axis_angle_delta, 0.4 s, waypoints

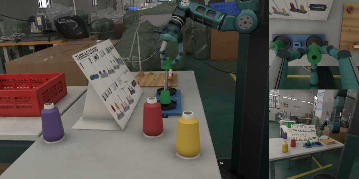R 290 -188 906, 17 -12 -98, -91 -41 -11, 34, tips 0 -25 152, 22 13 152, -22 13 152. Base. Camera 941 764 1145, -43 -85 -30, -88 47 -6

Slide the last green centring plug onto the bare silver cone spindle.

position: -0.1 -0.1 -3.8; rotation: 0.80 -0.49 -0.36 0.3; gripper: 1.9; thumb: 0.0 1.0 -0.4; index: -1.1 -0.8 -0.5; middle: 1.2 -0.7 -0.5
